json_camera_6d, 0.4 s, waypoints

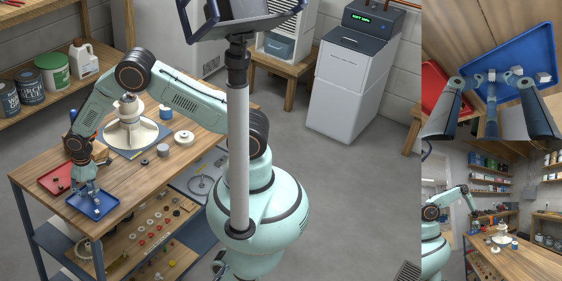R -437 185 1726, -3 78 63, -6 62 -78, 14, tips 0 -15 146, 13 8 146, -13 7 146. Base. Camera 2045, 3 -78 -63
{"arm": {"position": [-0.437, 0.185, 1.726], "rotation": [0.997, 0.066, -0.027, -0.062, 0.625, -0.778], "gripper": 0.014, "thumb": [0.000, -0.015, 0.146], "index": [0.013, 0.008, 0.146], "middle": [-0.013, 0.007, 0.146]}, "base": [0.000, 0.000, 0.000]}

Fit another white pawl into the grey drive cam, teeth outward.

{"arm": {"position": [-0.437, 0.185, 1.726], "rotation": [0.997, 0.066, -0.027, -0.063, 0.625, -0.778], "gripper": 0.000, "thumb": [0.000, -0.004, 0.141], "index": [0.001, 0.000, 0.139], "middle": [-0.001, 0.000, 0.139]}, "base": [0.000, 0.000, 0.000]}
